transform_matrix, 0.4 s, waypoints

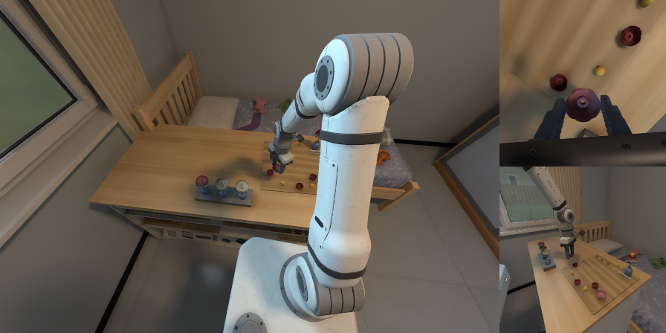R 494 119 127, 1 -1 -100, -75 -66 0, 46. Base. Camera -3 163 757, 60 11 -79, 17 -98 0
matrix: 0.659 -0.752 0.007 0.494 -0.752 -0.659 -0.008 0.119 0.011 0.000 -1.000 0.127; gripper: 0.046
base: 0.000 0.000 0.000

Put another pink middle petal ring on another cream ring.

matrix: 0.659 -0.752 0.003 0.420 -0.752 -0.659 -0.002 0.262 0.004 -0.001 -1.000 0.170; gripper: 0.036
